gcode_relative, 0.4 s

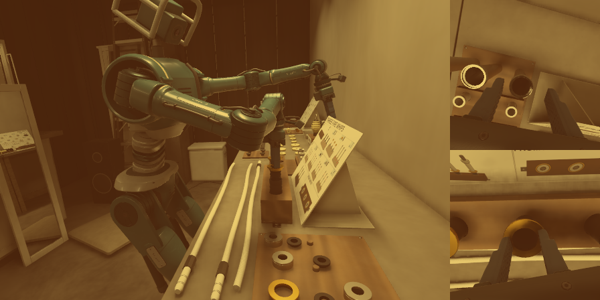R 406 19 127, 0 1 -100, 19 -98 -1, 36. L 650 307 252, 26 0 -96, 0 -100 0, 56. Base. Camera 394 -874 388, -18 96 -23, 98 16 -7

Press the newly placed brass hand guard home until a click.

T1 G91 G1 X0.3 Y0.3 Z-11.7 A0.0 B0.0 C0.0 S36.3
